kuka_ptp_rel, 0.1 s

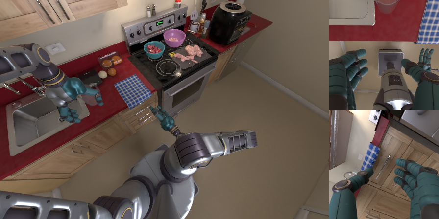R joints 112 94 32 133 -91 -48 95, 503 -283 811, 99 9 6, 9 -45 -89, 75, tips 0 -53 232, 37 50 234, 0 50 235, -37 50 234. L joints -39 19 -25 106 -14 63 111, 583 121 1141, 0 2 -100, 0 -100 -2, 120, tips 0 76 232, 37 -73 234, 0 -73 235, -37 -73 234. Torso joints 61. Camera 27 -42 1746, 39 -29 -87, -60 -80 0

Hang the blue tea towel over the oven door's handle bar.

R: PTP_REL {A1 -0.40, A2 1.71, A3 -0.46, A4 -0.20, A5 -0.67, A6 -0.88, A7 2.35}
R: GRIP(75.4)
L: GRIP(120.9)
